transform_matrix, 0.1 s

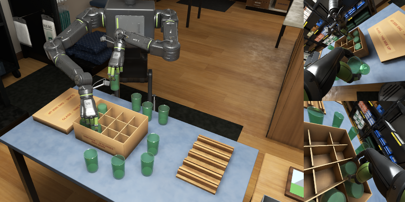R 635 -156 113, 0 4 -100, 96 27 1, 35, tips 15 13 124, 16 79 125, 6 45 63, -10 43 56, -22 42 51. L 322 -88 199, -1 1 -100, -97 25 1, 48, tips 15 -15 124, 25 -79 126, 6 -78 125, -9 -41 57, -21 -41 52. Base. Camera 1606 72 981, -80 3 -60, 2 100 3
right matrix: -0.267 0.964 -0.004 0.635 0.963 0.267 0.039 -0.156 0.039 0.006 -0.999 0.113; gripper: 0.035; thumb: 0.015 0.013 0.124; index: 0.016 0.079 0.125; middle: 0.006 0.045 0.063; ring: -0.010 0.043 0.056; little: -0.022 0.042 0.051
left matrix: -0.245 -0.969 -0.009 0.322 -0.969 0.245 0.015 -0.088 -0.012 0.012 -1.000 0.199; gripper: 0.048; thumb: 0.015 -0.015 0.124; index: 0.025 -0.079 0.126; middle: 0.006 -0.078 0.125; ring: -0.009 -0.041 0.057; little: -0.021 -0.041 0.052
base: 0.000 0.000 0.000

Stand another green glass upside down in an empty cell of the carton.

right matrix: -0.240 0.970 -0.029 0.629 0.966 0.242 0.088 -0.154 0.093 -0.006 -0.996 0.142; gripper: 0.044; thumb: 0.016 0.007 0.124; index: 0.016 0.087 0.125; middle: 0.006 0.044 0.069; ring: -0.010 0.042 0.060; little: -0.021 0.040 0.055
left matrix: -0.219 -0.975 -0.031 0.328 -0.975 0.221 -0.040 -0.084 0.046 0.021 -0.999 0.208; gripper: 0.033; thumb: 0.017 -0.042 0.118; index: 0.023 -0.064 0.123; middle: 0.006 -0.065 0.122; ring: -0.010 -0.042 0.057; little: -0.021 -0.042 0.051
